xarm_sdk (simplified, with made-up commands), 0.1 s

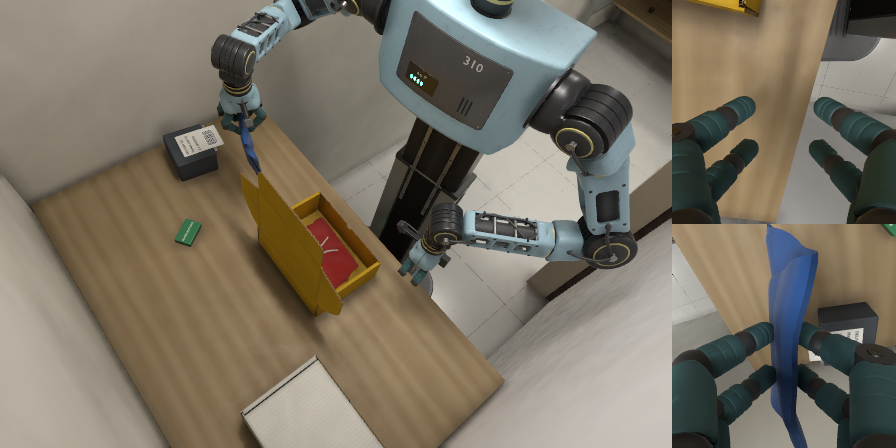R 271 -367 277, -12 -8 -99, 87 -50 -6, 9, tips 18 -13 129, 19 12 129, -19 12 129, -19 -13 128. L 205 147 123, 0 0 -100, -100 2 0, 40, tips 19 29 131, 19 -28 131, -19 -28 131, -19 28 131. Base. Camera 773 209 1129, -45 -24 -86, -64 76 12
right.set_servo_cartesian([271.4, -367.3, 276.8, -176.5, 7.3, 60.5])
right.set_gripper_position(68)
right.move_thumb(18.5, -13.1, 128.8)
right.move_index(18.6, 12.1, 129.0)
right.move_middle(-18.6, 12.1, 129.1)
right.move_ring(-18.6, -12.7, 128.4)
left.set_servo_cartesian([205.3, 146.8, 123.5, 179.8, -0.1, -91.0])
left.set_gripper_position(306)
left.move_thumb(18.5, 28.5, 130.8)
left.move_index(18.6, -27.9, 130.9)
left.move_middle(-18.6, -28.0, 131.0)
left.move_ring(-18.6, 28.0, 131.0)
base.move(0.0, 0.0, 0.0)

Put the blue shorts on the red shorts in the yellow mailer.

right.set_servo_cartesian([265.2, -315.8, 282.7, -174.4, 4.7, 71.5])
right.set_gripper_position(0)
right.move_thumb(18.5, 5.0, 119.8)
right.move_index(18.6, -14.3, 114.4)
right.move_middle(-18.6, -14.1, 115.0)
right.move_ring(-18.6, 18.7, 106.4)
left.set_servo_cartesian([205.4, 146.7, 123.5, 179.8, -0.1, -91.0])
left.set_gripper_position(305)
left.move_thumb(18.5, 28.3, 130.2)
left.move_index(18.6, -27.6, 131.1)
left.move_middle(-18.6, -27.5, 131.0)
left.move_ring(-18.6, 27.7, 130.7)
